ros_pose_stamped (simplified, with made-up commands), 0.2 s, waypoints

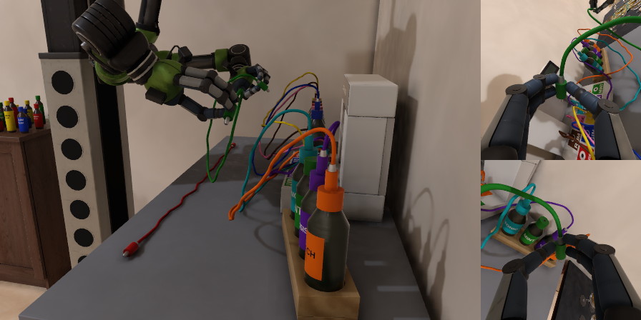R 375 -423 298, 94 -4 -34, 24 -63 74, 11, tips 0 -15 145, 12 11 146, -12 13 147. L 396 13 297, 53 -85 -2, -49 -29 -82, 11, tips 0 15 144, 12 -12 146, -12 -13 147. Base. Camera 483 -1061 396, -13 95 -29, 99 13 0
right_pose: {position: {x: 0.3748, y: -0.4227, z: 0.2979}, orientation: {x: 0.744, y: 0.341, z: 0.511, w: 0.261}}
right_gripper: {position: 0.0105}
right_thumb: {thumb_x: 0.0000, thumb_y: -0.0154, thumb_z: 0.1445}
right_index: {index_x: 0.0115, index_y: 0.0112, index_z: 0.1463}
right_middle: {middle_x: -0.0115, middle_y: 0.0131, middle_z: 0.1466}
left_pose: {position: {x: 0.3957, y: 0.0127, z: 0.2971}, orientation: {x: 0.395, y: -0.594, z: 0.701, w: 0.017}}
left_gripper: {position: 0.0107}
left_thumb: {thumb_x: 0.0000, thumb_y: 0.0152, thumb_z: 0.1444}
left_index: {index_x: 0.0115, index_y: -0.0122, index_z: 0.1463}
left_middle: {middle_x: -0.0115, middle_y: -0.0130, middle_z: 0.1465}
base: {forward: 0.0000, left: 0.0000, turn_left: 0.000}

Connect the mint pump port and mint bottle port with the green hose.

right_pose: {position: {x: 0.3927, y: -0.4153, z: 0.3091}, orientation: {x: 0.749, y: 0.290, z: 0.542, w: 0.247}}
right_gripper: {position: 0.0000}
right_thumb: {thumb_x: 0.0000, thumb_y: -0.0051, thumb_z: 0.1408}
right_index: {index_x: 0.0115, index_y: 0.0039, index_z: 0.1437}
right_middle: {middle_x: -0.0115, middle_y: 0.0038, middle_z: 0.1437}
left_pose: {position: {x: 0.3873, y: -0.0550, z: 0.2853}, orientation: {x: 0.409, y: -0.517, z: 0.750, w: 0.058}}
left_gripper: {position: 0.0000}
left_thumb: {thumb_x: 0.0000, thumb_y: 0.0045, thumb_z: 0.1401}
left_index: {index_x: 0.0115, index_y: -0.0051, index_z: 0.1434}
left_middle: {middle_x: -0.0115, middle_y: -0.0041, middle_z: 0.1431}
